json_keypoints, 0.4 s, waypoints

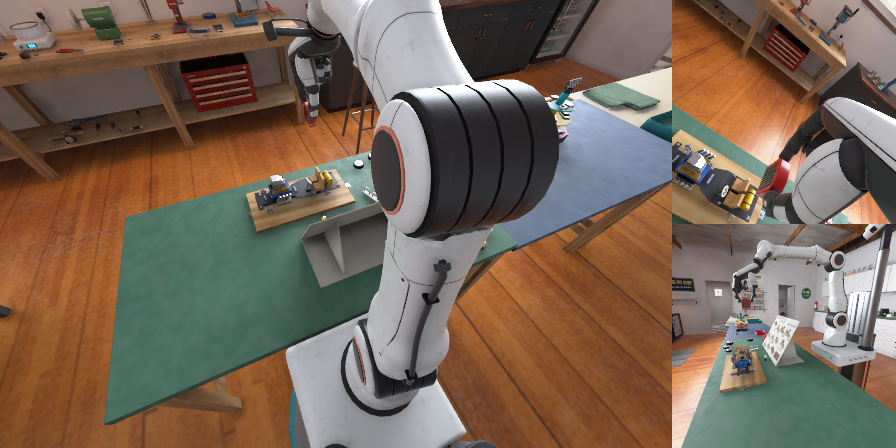R 653 -70 388, -1 -1 -100, 100 -1 -1, 28, tips 21 33 176, 22 100 178, 9 64 89, -14 60 80, -31 60 72. Base. Camera 10 127 733, 56 -24 -79, -39 -92 0
{"arm": {"points": [654.0, -69.5, 508.1, 629.4, -70.1, 388.3, 677.2, -70.5, 388.0], "thumb": [21.2, 32.7, 176.2], "index": [21.9, 100.0, 178.0], "middle": [9.0, 63.7, 89.5], "ring": [-14.0, 60.2, 79.5], "little": [-31.1, 59.7, 72.2]}, "base": [0.0, 0.0, 0.000]}

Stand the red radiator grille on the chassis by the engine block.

{"arm": {"points": [682.7, 37.6, 413.7, 666.7, 37.8, 293.8, 698.5, 37.6, 293.7], "thumb": [22.4, 50.3, 172.4], "index": [23.8, 82.6, 174.2], "middle": [9.0, 63.8, 89.5], "ring": [-14.2, 60.6, 79.4], "little": [-30.6, 59.7, 72.1]}, "base": [0.0, 0.1, 0.000]}
